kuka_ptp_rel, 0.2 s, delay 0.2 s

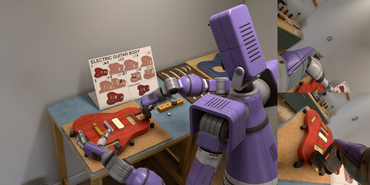R joints 68 27 -64 100 34 -63 -2, 538 -18 110, 33 -21 -92, 52 85 -1, 18, tips 15 23 124, 16 68 125, 6 44 63, -10 43 56. L joints 6 26 48 115 83 -51 55, 431 432 309, 72 -70 0, -69 -71 12, 96, tips 15 12 123, 21 -106 124, 4 -106 125, -13 -107 122. Torso joints 490. Base. Camera -307 1029 1181, 53 -62 -58, -73 -68 5

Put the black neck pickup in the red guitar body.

R: PTP_REL {A1 2.60, A2 -4.56, A3 -1.34, A4 -8.75, A5 6.76, A6 3.92, A7 -10.05}
R: GRIP(2.5)
